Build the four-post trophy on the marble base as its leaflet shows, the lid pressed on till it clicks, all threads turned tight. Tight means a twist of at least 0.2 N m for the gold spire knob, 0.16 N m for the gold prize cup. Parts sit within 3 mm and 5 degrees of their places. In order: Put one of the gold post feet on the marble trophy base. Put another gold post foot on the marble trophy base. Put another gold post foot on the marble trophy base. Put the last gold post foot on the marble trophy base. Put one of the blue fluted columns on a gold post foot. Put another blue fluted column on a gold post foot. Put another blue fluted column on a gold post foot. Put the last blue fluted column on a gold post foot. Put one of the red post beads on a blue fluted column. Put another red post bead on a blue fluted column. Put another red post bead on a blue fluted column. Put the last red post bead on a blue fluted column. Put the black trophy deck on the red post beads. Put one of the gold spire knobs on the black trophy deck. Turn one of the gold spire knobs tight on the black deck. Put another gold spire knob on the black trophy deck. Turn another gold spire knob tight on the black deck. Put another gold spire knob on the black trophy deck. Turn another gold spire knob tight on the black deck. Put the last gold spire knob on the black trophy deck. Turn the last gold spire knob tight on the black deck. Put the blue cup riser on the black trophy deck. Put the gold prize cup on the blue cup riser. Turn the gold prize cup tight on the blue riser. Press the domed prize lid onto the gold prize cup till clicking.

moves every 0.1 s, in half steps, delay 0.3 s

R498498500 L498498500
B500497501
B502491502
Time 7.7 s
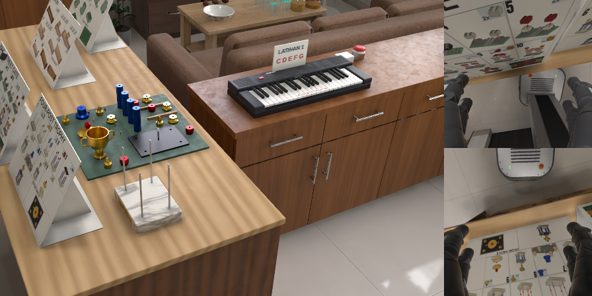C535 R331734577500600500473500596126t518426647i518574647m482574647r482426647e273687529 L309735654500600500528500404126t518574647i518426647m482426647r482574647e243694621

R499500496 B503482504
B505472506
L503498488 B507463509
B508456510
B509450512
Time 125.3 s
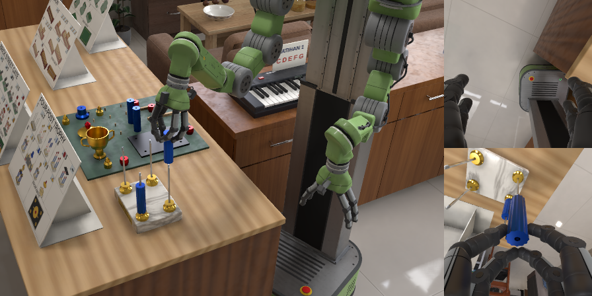C535 R466717569479594473581501441021t518481646i518518646m482505646r482494645e515705635 L584758545500600500422500562126t518574647i518426647m482426647r482574647e619717611

hold
R499498504
hold
hold
hold
R501500502
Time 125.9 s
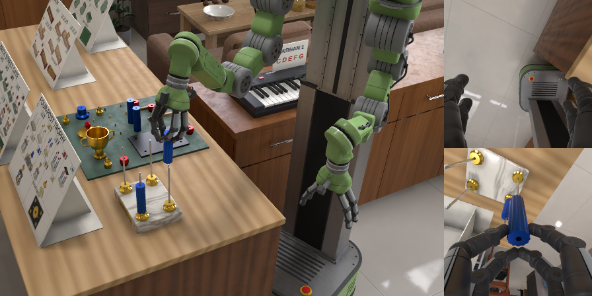C535 R466717569479594473581501441021t518482646i518519647m482505646r482494645e515705636 L584758545500600500422500562126t518574647i518426647m482426647r482574647e619717610

R501502504499500496500t500513495i500480493
R499502504497500493500
R499504504e497498505
R501506502e501500504
R501508502e501504502
R502508500e500506502
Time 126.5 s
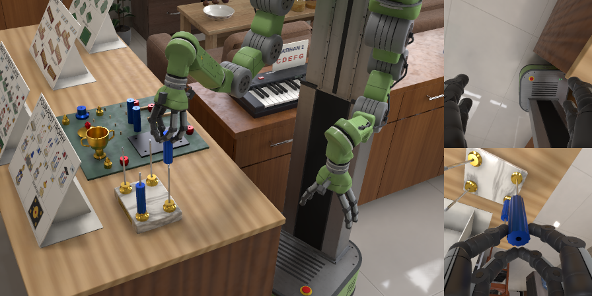C535 R465718570482594473580498441021t518482646i518519647m482505646r482494645e514705636 L584759545500600500422500562126t518574647i518426647m482426647r482574647e619717611

R502508500e500506502
R501510502e500506502
R501510502e501506502
R501506502
hold
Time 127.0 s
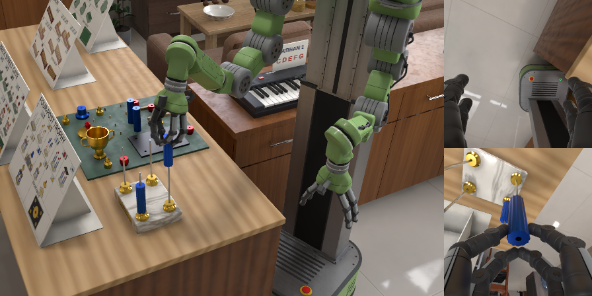C535 R466721570482594472581498441021t518482646i518519647m482505646r482494645e515707637 L584758545500600500422500562126t518574647i518426647m482426647r482574647e619717610

hold
hold
R501522502
R501546502
R501558502
R501562502
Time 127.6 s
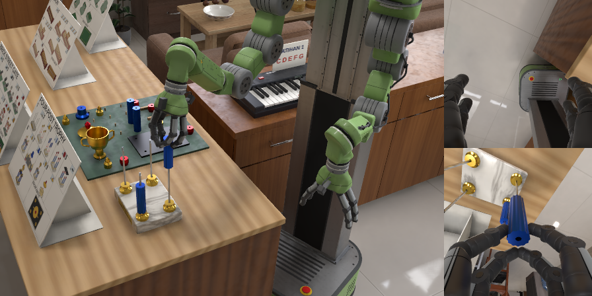C535 R466724570482594473581498441021t518482646i518519647m482505646r482494645e515709638 L584758545500600500422500562126t518574647i518426647m482426647r482574647e619717610

R501562502
R501562502
R501564502
R501562502
R501554502
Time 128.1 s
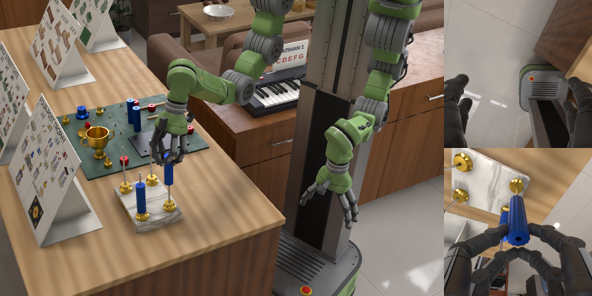C535 R466741570482594473581498441021t518482646i518519647m482505646r482494645e518717642 L584758545500600500422500562126t518574647i518426647m482426647r482574647e619717610

R501544502
R501532502
R501522502t500510496i499485494m500487493r500514493
R501510502t500503499i500495498m500495498r500505498
Rt500499500i500501500m500501500r500499500
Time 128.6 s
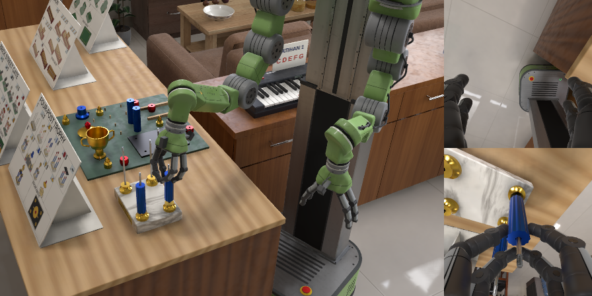C535 R466755570482594473580498441021t518482646i518519647m482505646r482494645e521721645 L584758545500600500422500562126t518574647i518426647m482426647r482574647e619717610

R500498502t500499500i500501500m500501500
Rt500498500i500502500m500502500r500498500
Rt500498500i500502500m500502500r500498500
Rt500494500i500505500m500507500r500493500
Rt500489500i500510500m500518500r500481500
Rt500490501m500520501r500480501
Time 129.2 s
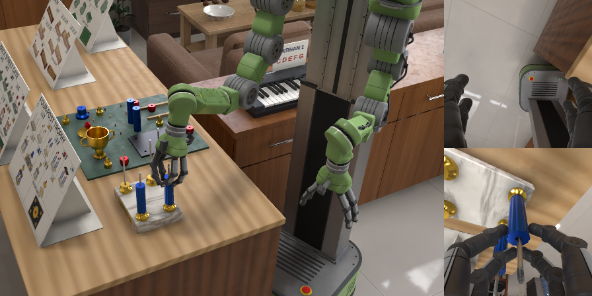C535 R466757570482594472581498441026t518479646i518522647m482508646r482492646e521722646 L584758545500600500422500562126t518574647i518426647m482426647r482574647e619717610

Rt500495501i500505500
Rt501500500i500501500m500509500
Rt500502500r500497500
hold
hold
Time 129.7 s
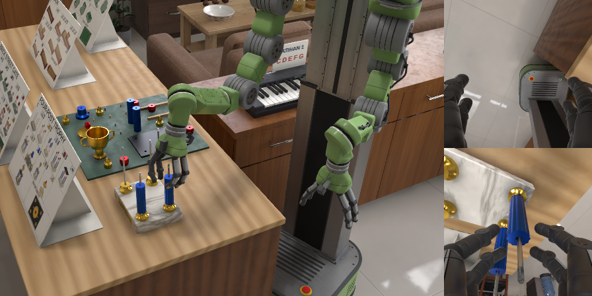C535 R466757570482594472581498441046t518468647i518531647m482527647r482472647e521722646 L584758545500600500422500562126t518574647i518426647m482426647r482574647e619717610

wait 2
R501468502
R501434502500502500500
R496410507500506498500
R486404517503512497500t500502500i500498500m500498500r500502500
R464424541503518497500t500504499i500494499m500495499r500506499
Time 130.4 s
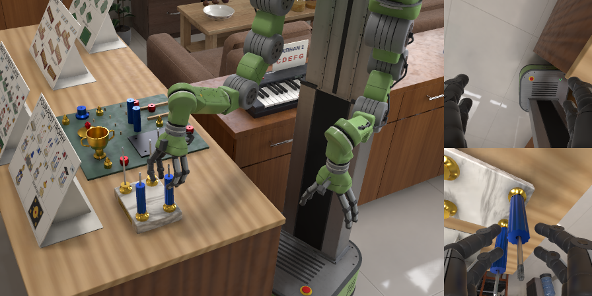C535 R466752570482594472580498441044t518470647i518530647m482530646r482470647e520720644 L584758545500600500422500562126t518574647i518426647m482426647r482574647e619717610

R442454564503524497500t500501500i500498500m500498500r500501500
R430484578503528495500
R428502582505528495500t500499500i500501500
R429510584505528497500r500499500
R433512585502528499500
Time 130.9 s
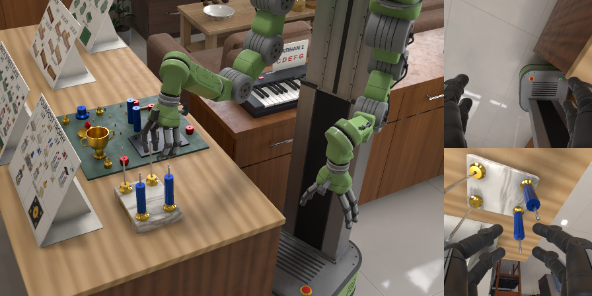C535 R456734580480595477570497428038t518473647i518527647m482527646r482473646e513714644 L584759545500600500422500562126t518574647i518426647m482426647r482574647e619717610

R436512588502528499500
R442512591504528499500
R445510594504530499500
R449510597504530501500
R454510600504530501500
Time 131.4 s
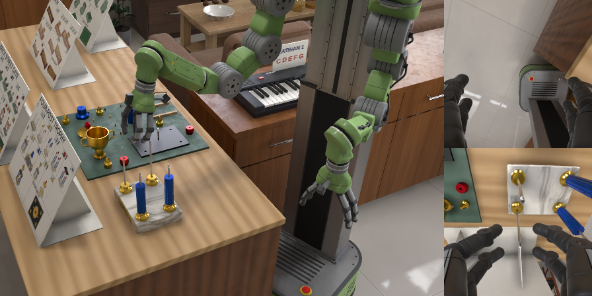C535 R437737604478596485548497412040t518472646i518528647m482528646r482472647e506714652 L584758545500600500422500562126t518574647i518426647m482426647r482574647e619717610

R460510602504530501500
R466510603502532500500
R470510604501532502500
R474510605503530503500
R479512606503530503500
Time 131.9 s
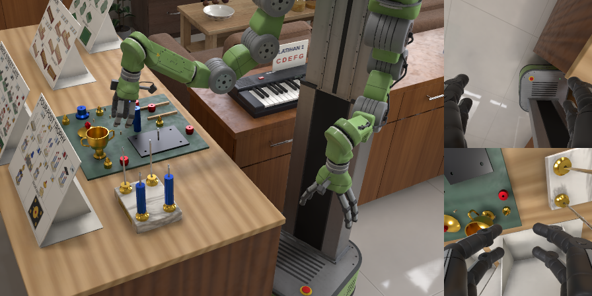C535 R423741631476597494521499402040t518472646i518528647m482528646r482472647e503715661 L584758545500600500422500562126t518574647i518426647m482426647r482574647e619717610

R485512607503532503500
R492512607503532505500
R496512606503530505500
R502514607503530505500
R505514610503530505500
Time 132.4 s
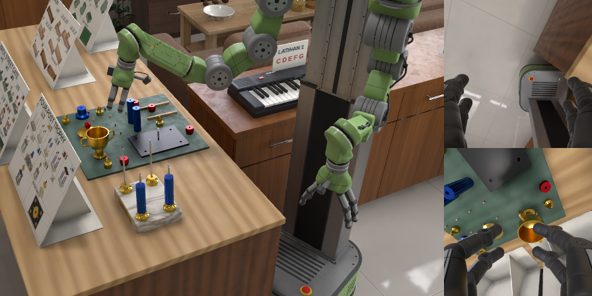C535 R417744661474596503491501400040t518472646i518528647m482528646r482472647e503717670 L584758545500600500422500562126t518574647i518426647m482426647r482574647e619717610

R508516609501530506500
R510520605501530506500
R510526599503528507500
R508532572503520507500
R505538540501512504500
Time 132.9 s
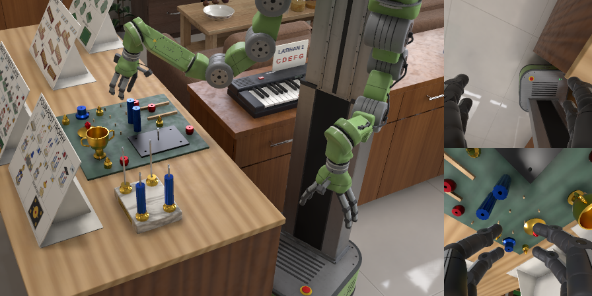C535 R417749691471595512464500407040t518472646i518528647m482528646r482472647e506720679 L584758545500600500422500562126t518574647i518426647m482426647r482574647e619717610

R505526515
R503506505
hold
hold
hold
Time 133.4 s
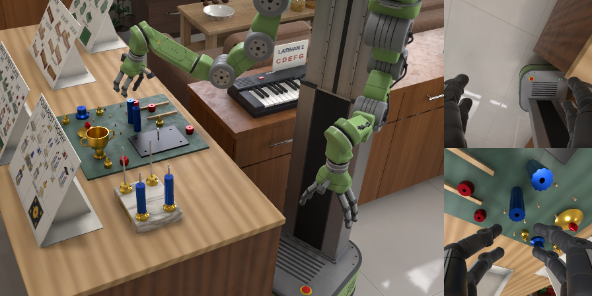C535 R418757705470594516452500413040t518472646i518528647m482528646r482472647e508723681 L583758546500600500422500562126t518574647i518426647m482426647r482574647e619717610

hold
R502498499
hold
R504498499
hold
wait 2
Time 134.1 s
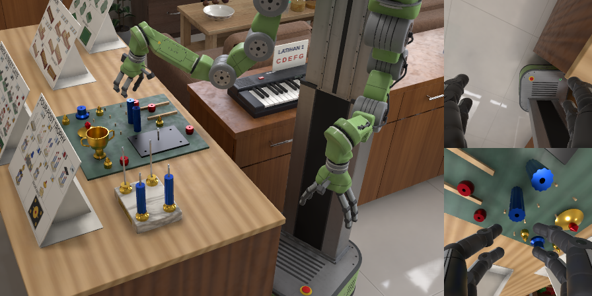C535 R418757705470594516452500413040t518472646i518528647m482528646r482472647e509723681 L583758545500600500422500562126t518574647i518426647m482426647r482574647e619717610

R501518502
R500538502t500502500i500498500m500498500r500502500
R501544502t500504499i500494499m500495499r500506499
R502540500t500502500i500498500m500498500r500502500
R504532501t500504499i500494499m500494499r500506499
R504522501t500499501i500502501m500501501r500499501
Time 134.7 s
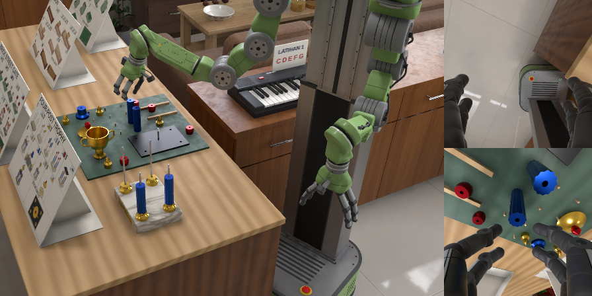C535 R418762705470594516452500413038t518473646i518527647m482527646r482473647e510724681 L583758545500600500422500562126t518574647i518426647m482426647r482574647e619717610

hold
R504502501
R502498500t500499500i500501500r500498500
Rt500503500i500496500m500497500r500504500
Rt500506500i500494500m500495500r500506500
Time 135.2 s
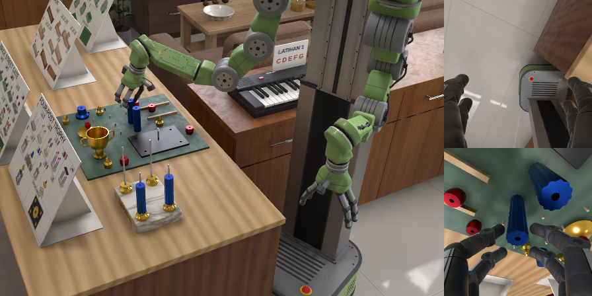C535 R418769705470594516452500412035t518474647i518526647m482525647r482475647e511725681 L583758545500600500422500562126t518574647i518426647m482426647r482574647e619717610

Rm500495500
Rt500506500i500494500m500495500r500506500
Rt500506500i500494500m500495500r500506500
Rt500501500i500499500m500495500r500506500
Ri500499499m500495500r500506500
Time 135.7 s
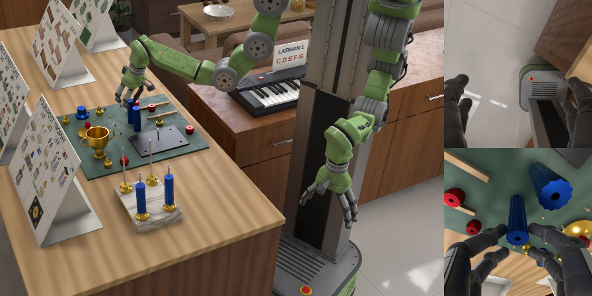C535 R418769705470594516452500412025t518480647i518521647m482520647r482481647e511725681 L583758545500600500422500562126t518574647i518426647m482426647r482574647e619717610

Rm500495500r500506500
Rm500495500r500506500
Rm500494499r500506499
Rm500494500r500506500
Rm500495500r500505500
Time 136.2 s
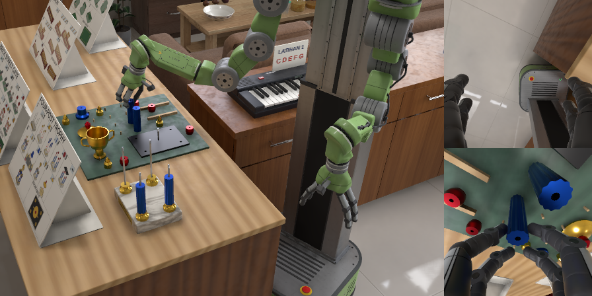C535 R418769705470594516452500412025t518480647i518520647m482513647r482489647e511725681 L583758545500600500422500562126t518574647i518426647m482426647r482574647e619717610

Rm500495500
Rt500504499i500496499m500497499r500504498
Rt500509497i500488496m500490495r500511494
Rt500514495i500481493m500483491r500518490
Rt500515494i500479491m500481490r500520489
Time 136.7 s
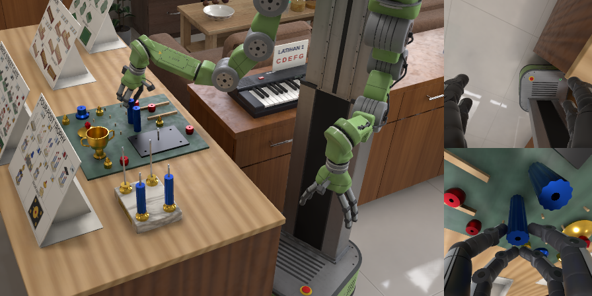C535 R418769705470594516452500412024t518480647i518520647m482508647r482494647e511725681 L583758545500600500422500562126t518574647i518426647m482426647r482574647e619717610

Rt500515494i500479491
Ri500479492
hold
hold
R502478500
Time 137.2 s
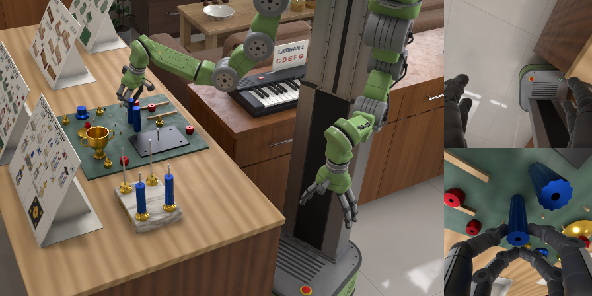C535 R418769705470594516452500412021t518482647i518519646m482507646r482496646e511725681 L583758545500600500422500562126t518574647i518426647m482426647r482574647e619717610

R503456497
R502444482500496500500
R501442461500490498500
R499448434500486498500
R500456414500486498500
R499462405499486498500
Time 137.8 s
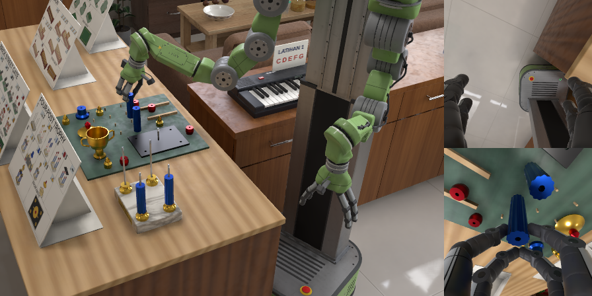C535 R418759701470594515455500411021t518482647i518519646m482507646r482496646e509724680 L583758546500600500422500562126t518574647i518426647m482426647r482574647e619717610

R499462405498484500500
R501460406498484500500
R505460407498486500500
R505460407500486500500
R505460407500484500500
